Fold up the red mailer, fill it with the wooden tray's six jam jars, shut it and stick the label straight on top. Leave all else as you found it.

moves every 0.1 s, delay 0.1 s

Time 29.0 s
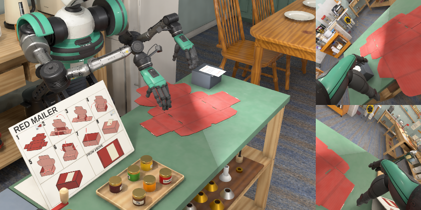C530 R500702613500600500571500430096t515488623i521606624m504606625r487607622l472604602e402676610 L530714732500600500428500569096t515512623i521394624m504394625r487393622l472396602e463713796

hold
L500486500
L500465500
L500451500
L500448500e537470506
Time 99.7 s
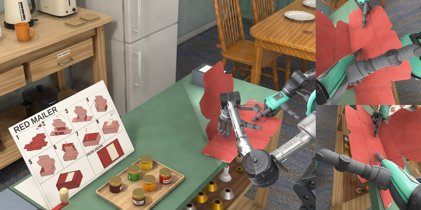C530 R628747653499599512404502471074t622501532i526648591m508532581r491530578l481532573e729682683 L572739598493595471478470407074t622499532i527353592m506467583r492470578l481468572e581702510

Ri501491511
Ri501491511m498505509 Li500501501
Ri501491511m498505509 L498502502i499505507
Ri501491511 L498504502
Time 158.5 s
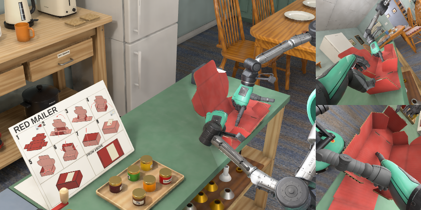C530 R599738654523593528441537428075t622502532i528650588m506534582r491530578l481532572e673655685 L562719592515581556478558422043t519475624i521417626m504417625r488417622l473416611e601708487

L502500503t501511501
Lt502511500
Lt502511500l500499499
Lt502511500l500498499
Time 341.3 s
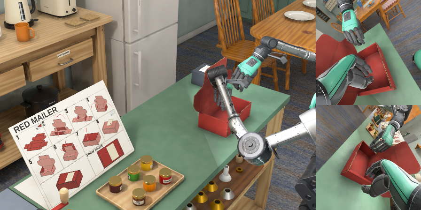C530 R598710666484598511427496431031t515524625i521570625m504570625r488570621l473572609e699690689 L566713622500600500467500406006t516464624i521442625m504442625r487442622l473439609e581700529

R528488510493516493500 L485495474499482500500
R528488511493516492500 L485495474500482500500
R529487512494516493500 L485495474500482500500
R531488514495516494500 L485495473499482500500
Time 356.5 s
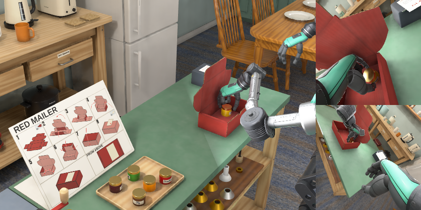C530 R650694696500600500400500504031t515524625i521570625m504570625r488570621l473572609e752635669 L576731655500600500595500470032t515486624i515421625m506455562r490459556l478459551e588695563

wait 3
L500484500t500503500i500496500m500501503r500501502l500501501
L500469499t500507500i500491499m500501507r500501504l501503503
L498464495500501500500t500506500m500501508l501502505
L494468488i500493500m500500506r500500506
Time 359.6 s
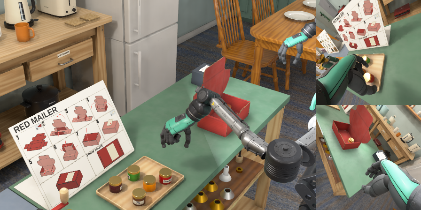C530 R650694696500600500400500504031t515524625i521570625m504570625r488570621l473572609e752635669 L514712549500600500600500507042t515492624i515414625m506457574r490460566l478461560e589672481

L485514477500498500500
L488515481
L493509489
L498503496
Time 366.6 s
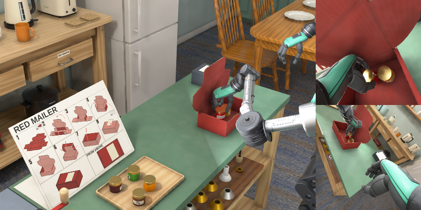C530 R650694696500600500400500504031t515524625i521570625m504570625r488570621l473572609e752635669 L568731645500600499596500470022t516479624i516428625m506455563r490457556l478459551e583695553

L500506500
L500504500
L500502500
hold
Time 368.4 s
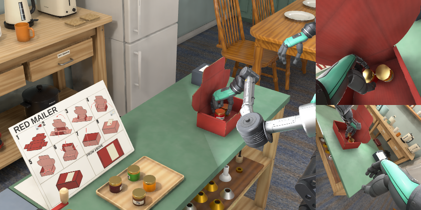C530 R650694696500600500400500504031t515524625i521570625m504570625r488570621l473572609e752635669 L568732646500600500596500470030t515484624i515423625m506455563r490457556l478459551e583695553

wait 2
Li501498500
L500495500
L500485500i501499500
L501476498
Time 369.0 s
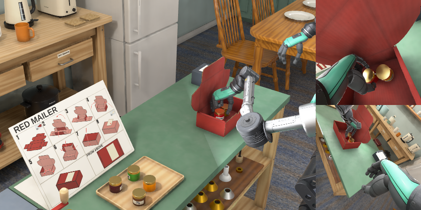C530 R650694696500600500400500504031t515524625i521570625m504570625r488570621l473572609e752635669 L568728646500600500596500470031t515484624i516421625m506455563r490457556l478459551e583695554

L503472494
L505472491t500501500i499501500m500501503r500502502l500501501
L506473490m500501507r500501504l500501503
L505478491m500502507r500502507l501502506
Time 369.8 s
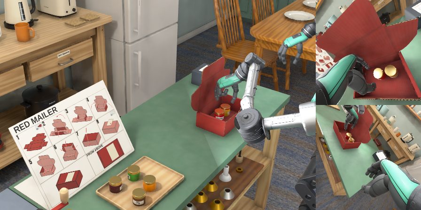C530 R650694696500600500400500504031t515524625i521570625m504570625r488570621l473572609e752635669 L571714641500600500596500470031t515485624i515421625m506457573r490459564l478460556e581691553

L496499493500501500500t500505500i500496500
L485496476500506500500t500506500i500494500r500500502l501500502e489497471
L476493462500510500500r500501501e485496453
L473492456500511500500e487496446
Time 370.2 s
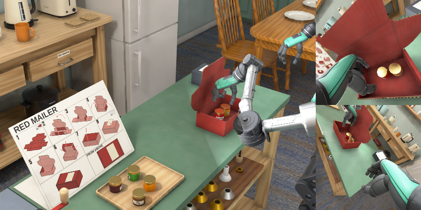C530 R651694696500600500400500504031t515524625i521570625m504570625r488570621l473572609e752635669 L565713633500600500593500463038t515490624i515416625m506457574r490459566l479461559e577690542

L474492455500511500500e492495445
L474492456500511500500e496493445
L473492457500510499500
L471494458500508499500
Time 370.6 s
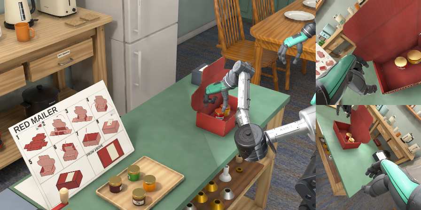C530 R651694696500600500400500504031t515524625i521570625m504570625r488570621l473572609e752635669 L553709611500600500585500448039t515491624i515415625m506457574r490460566l479460559e576687519

L468495459
L465497461500498500500
L462499463500493500500
L460501464500489500500
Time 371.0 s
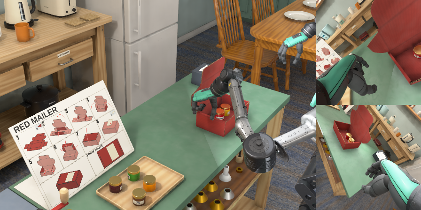C530 R650693696500600500400500504031t515524625i521570625m504570625r488570621l473572609e752635669 L540708596500600500586500450039t515491624i515415625m506457574r490460566l479460559e578683503

L459502465499487500500e504490482
L458502465499486500500
L457501465500485500500
L458502465500485500500
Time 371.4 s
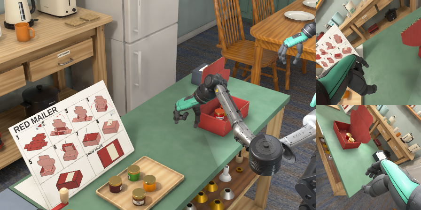C530 R650693696500600500400500504031t515524625i521570625m504570625r488570621l473572609e752635669 L522709581501600500595500468039t515491624i515415625m506457574r490460566l479460559e580680497

L458502465500486501500
L458502465500486501500
L458502465500486501500
L458501465500486501500
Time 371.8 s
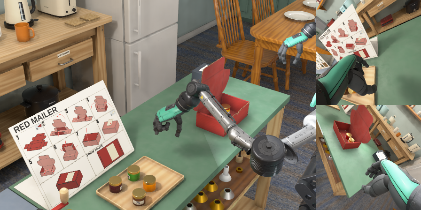C530 R650693696500600500400500504031t515524625i521570625m504570625r488570621l473572609e752635669 L502710563500600500600500491039t515491624i515415625m506457574r490460566l479460559e580679496

L459502466500487501500
L461503468499488501500e495496508
L465506471499490501500
L471509475500493501500
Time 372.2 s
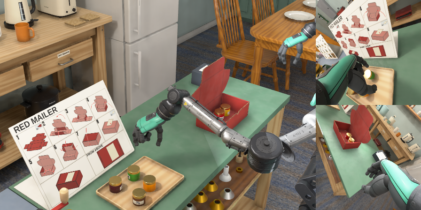C530 R650694696500600500400500504031t515524625i521570625m504570625r488570621l473572609e752635669 L488712551500600500600500506039t515491624i515415625m506457574r490460566l479460559e578678499

L477513479500496501500
L481514481
L486513486
L493507493
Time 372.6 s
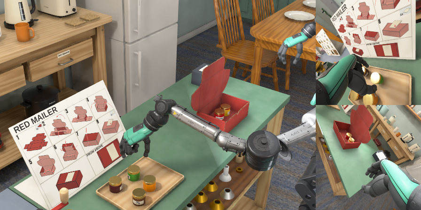C530 R650693696500600500400500504031t515524625i521570625m504570625r488570621l473572609e752635669 L479718542500600500600500509039t515491624i515415625m506457574r490460566l479460559e578679501

hold
hold
L501509500t500498500i500502500
L501518500t500494500i500505500
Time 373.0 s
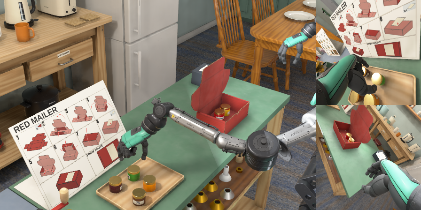C530 R651693696500600500400500504031t515524625i521570625m504570625r488570621l473572609e752635669 L479719542499600500600501509039t515490624i515416625m506457574r490460566l479460559e578680501

L501522501t500498500i500502500
L501520501
L502519500t500502500
L501516500
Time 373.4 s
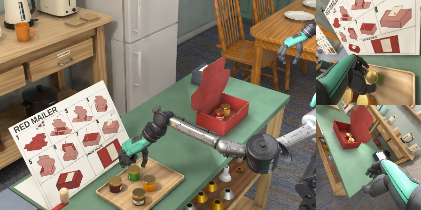C530 R650694696500600500400500504031t515524625i521570625m504570625r488570621l473572609e752635669 L480728542499600500600501509036t515488624i515418625m506457574r490460566l479460559e579682501

L500510500
L500503500
hold
hold
hold
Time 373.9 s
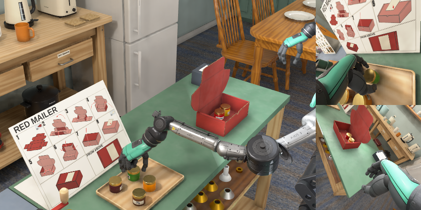C530 R650693696500600500400500504031t515524625i521570625m504570625r488570621l473572609e752635669 L480731542499600500600501509036t515489624i515418625m506457574r490460566l479460559e579683501

Lt500497500i500503500
L500500500t500491500i500508500
Lt500488500i500512500
Lt500497500i500504500
Lt500497500i500503500
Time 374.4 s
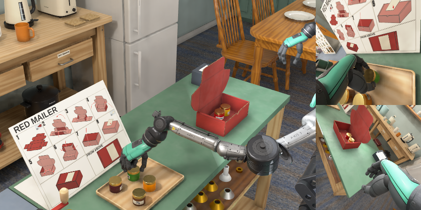C530 R650694696500600500400500504031t515524625i521570625m504570625r488570621l473572609e752635669 L480731542499600500600501509024t515481624i515426625m506457573r490460565l479460559e579683501

Lt501491498i501509498m500500497r500500497l500500498
Lt501484497i502516497
Lm500500497r500500497l501500497
Lt501483496i502517496m500500497r500500497
Lm500500497r500500497l501499498
Lm500500497r500500497l500500498
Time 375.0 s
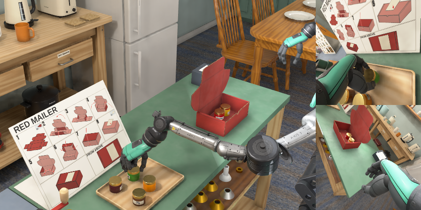C530 R650694696500600500400500504031t515524625i521570625m504570625r488570621l473572609e752635669 L480731542499600500600501509023t515480624i516427625m506457568r490460561l479460555e579683501

Lt501483497m500500497r500500497l500500498
hold
Lm500500497r500499498l500499498
L500497500
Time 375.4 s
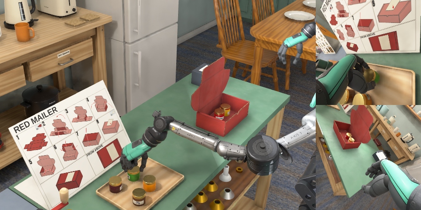C530 R650693696500600500400500504031t515524625i521570625m504570625r488570621l473572609e752635669 L480731542499600500600501509023t515480624i516427625m506457566r490460558l479460553e579683501

L501487501
L501475502m500499498r499499499l500499499
L503468503
L505467504
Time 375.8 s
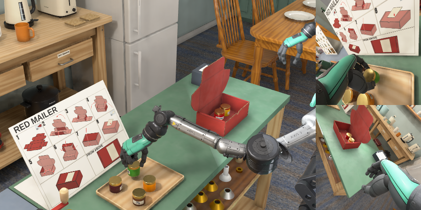C530 R650693696500600500400500504031t515524625i521570625m504570625r488570621l473572609e752635669 L480722543499600500600501509023t515480624i516427625m506456563r490459557l478458552e578681501

L508469507m500499500r500499499l500500499
L513474512500501499500e499491496
L521481519500503499500
L528487525500504500500
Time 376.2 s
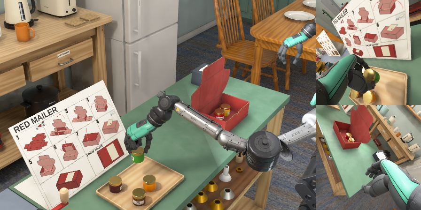C530 R650694696500600500400500504031t515524625i521570625m504570625r488570621l473572609e752635669 L486711548500600500600500508024t515480624i516427625m506455563r490458556l478458551e578678499

L534493530500505500500
L538497532500505499500
L539499533500505499500
L539498534500506499500
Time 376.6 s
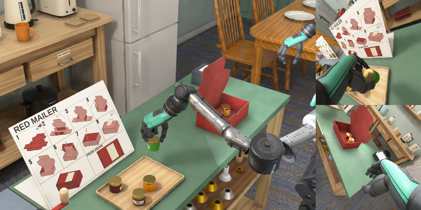C530 R650693696500600500400500504031t515524625i521570625m504570625r488570621l473572609e752635669 L503709564499600500600501499024t515480624i516427625m506455563r490458556l478458551e580679497

L539499534500506499500
L539498534500506499500e498502506
L539499534500506499500
L539498534500506500500
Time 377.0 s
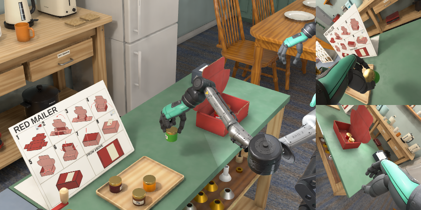C530 R650693696500600500400500504031t515524625i521570625m504570625r488570621l473572609e752635669 L519709579499600500600501491024t515480624i516427625m506455563r490458556l478458551e579681499

L539499534500506500500
L539498534500506499500
L538497534500506499500
L538498534500505499500e495505523
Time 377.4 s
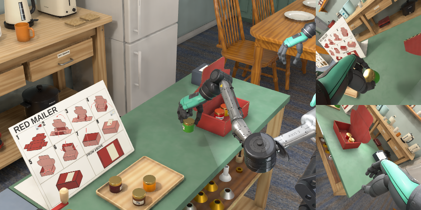C530 R650694696500600500400500504031t515524625i521570625m504570625r488570621l473572609e752635669 L533708592499600500599501483024t515480624i516427625m506455563r490458556l478458551e577684507

L537499534500505500500
L534499535500504500500
L530502537
L525504540
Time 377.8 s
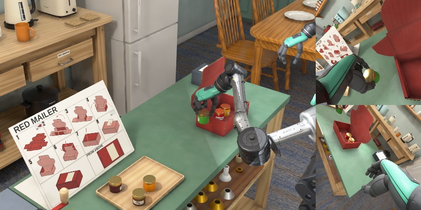C530 R650693696500600500400500504031t515524625i521570625m504570625r488570621l473572609e752635669 L548708607500600500598500478024t515480624i516427625m506455563r490458556l478458551e575687520

L522505541t502483496i501516496r500499499
L520506541500499500500
L517508539e504501539
L515510536501498500500e505500534
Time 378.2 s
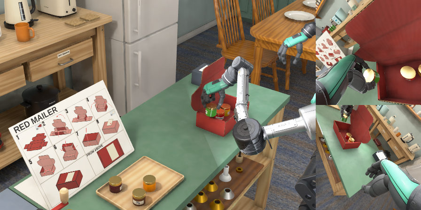C530 R650694696500600500400500504031t515524625i521570625m504570625r488570621l473572609e752635669 L556711625500600499598500479024t516480624i515427625m506455563r490457556l478458551e576689538

L512515531
L508518525
L504512515
L502504505
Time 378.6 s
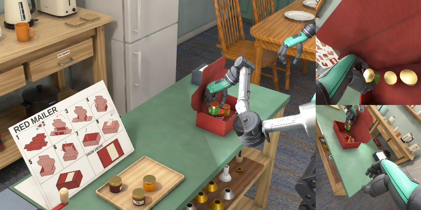C530 R650694696500600500400500504031t515524625i521570625m504570625r488570621l473572609e752635669 L559718636500600500598500481024t516480624i515427625m506455563r490457556l478458551e579690547

hold
L500499499
hold
hold
L499510500
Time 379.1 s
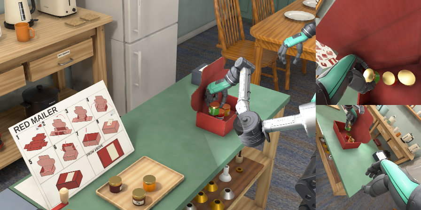C530 R650694696500600500400500504031t515524625i521570625m504570625r488570621l473572609e752635669 L559718636500600500598500481024t516480624i515427625m506455563r490457556l478458551e579691547

L498521500
L498524500
L499521501
L499517501
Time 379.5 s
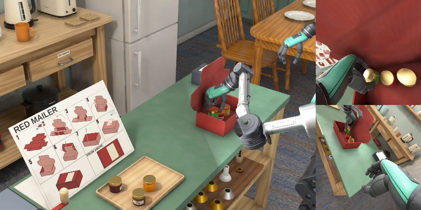C530 R650694696500600500400500504031t515524625i521570625m504570625r488570621l473572609e752635669 L559726636500600500598500481024t516480624i515427625m506455563r490457556l478458551e580694546

L499513500
L500509500
L500506500
L500503500t500483496
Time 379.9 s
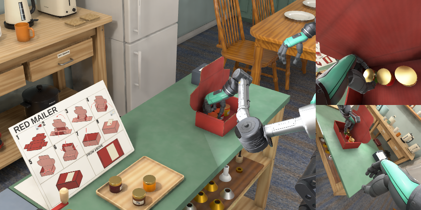C530 R650694696500600500400500504031t515524625i521570625m504570625r488570621l473572609e752635669 L558731636500600500598500481024t516480624i515427625m506455563r490457556l478458551e581696546

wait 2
Lt500491499i501508499
Lt501500500i500501500
Lt500501500i500499500
Lt500501500i500499500
L500501500t500502500i500498500
Lt500503500i500497500
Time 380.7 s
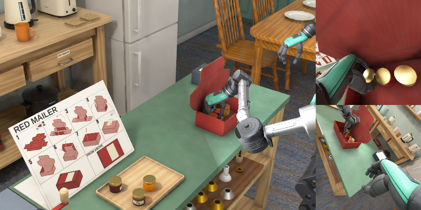C530 R651694696500600500400500504031t515524625i521570625m504570625r488570621l473572609e752635669 L558732636500600500598500481027t516482624i515425625m506455563r490457556l478458551e581696546

Lt500503500i500496500
hold
hold
Li500498500
hold
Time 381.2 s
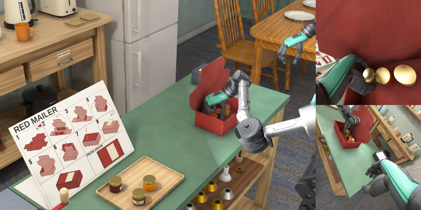C530 R650693696500600500400500504031t515524625i521570625m504570625r488570621l473572609e752635669 L558732636500600500598500480032t516485624i515422625m506455563r490457556l478458551e581696546

hold
L500493500
L500482500e496490502
L501473498e494488502
L503471493i501500500e494490499
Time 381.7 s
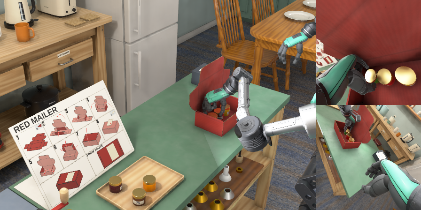C530 R650693696500600500400500504031t515524625i521570625m504570625r488570621l473572609e752635669 L559725636500600501598501480032t516485624i515421625m506455563r490457556l478458551e580693546

L505473490i500501500m500501502r500501502l500501501e495493497
L506472489m500501506r500501504l500501504e495491497
L505479492499500500500r500502507l500501503
L502490496t499500500m500500506l501501505
